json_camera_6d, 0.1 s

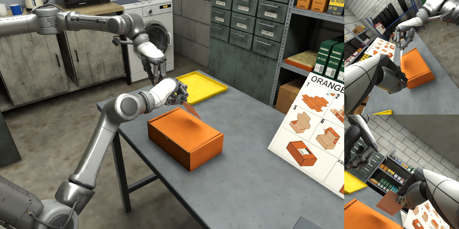R 31 -51 917, 58 32 75, 52 -85 -4, 0, tips 17 42 134, 25 55 135, 7 55 134, -11 46 60. L -65 -126 1056, 9 86 49, -75 -27 61, 0, tips 18 -45 134, 26 -55 136, 7 -53 134, -11 -45 65. Base. Camera 667, -3 -84 -55
{"right": {"position": [0.031, -0.051, 0.917], "rotation": [-0.629, -0.411, 0.660, 0.518, -0.854, -0.038], "gripper": 0.000, "thumb": [0.017, 0.042, 0.134], "index": [0.025, 0.055, 0.135], "middle": [0.007, 0.055, 0.134], "ring": [-0.011, 0.046, 0.060]}, "left": {"position": [-0.065, -0.126, 1.056], "rotation": [-0.657, 0.427, -0.621, -0.748, -0.266, 0.609], "gripper": 0.000, "thumb": [0.018, -0.045, 0.134], "index": [0.026, -0.055, 0.136], "middle": [0.007, -0.053, 0.134], "ring": [-0.011, -0.045, 0.065]}, "base": [0.000, 0.000, 0.000]}

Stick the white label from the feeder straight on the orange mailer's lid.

{"right": {"position": [0.036, -0.045, 0.924], "rotation": [-0.633, -0.411, 0.656, 0.530, -0.848, -0.021], "gripper": 0.000, "thumb": [0.012, 0.051, 0.131], "index": [0.024, 0.050, 0.133], "middle": [0.007, 0.051, 0.132], "ring": [-0.011, 0.046, 0.061]}, "left": {"position": [-0.065, -0.126, 1.056], "rotation": [-0.657, 0.427, -0.621, -0.748, -0.267, 0.608], "gripper": 0.000, "thumb": [0.017, -0.047, 0.133], "index": [0.025, -0.052, 0.134], "middle": [0.006, -0.053, 0.135], "ring": [-0.011, -0.044, 0.064]}, "base": [0.000, 0.000, 0.000]}
